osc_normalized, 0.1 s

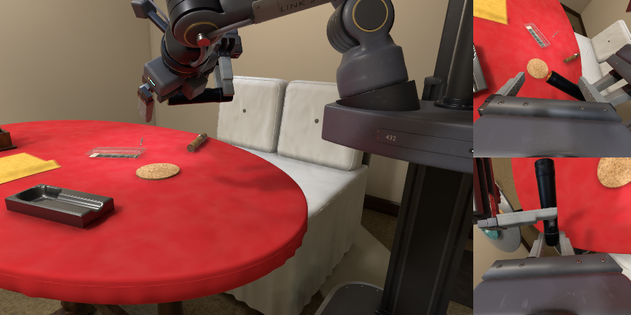R 305 -367 194, 21 37 -91, -46 -78 -42, 28. L 400 -411 188, -41 -70 -58, -89 19 41, 110. Camera 786 37 267, -75 -58 -32, -62 79 2

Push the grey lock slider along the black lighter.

[0.000, 0.000, 0.000, 0.000, 0.000, 0.000, 0.98, -0.014, -0.002, 0.014, 0.000, 0.000, 0.000, -1.00]
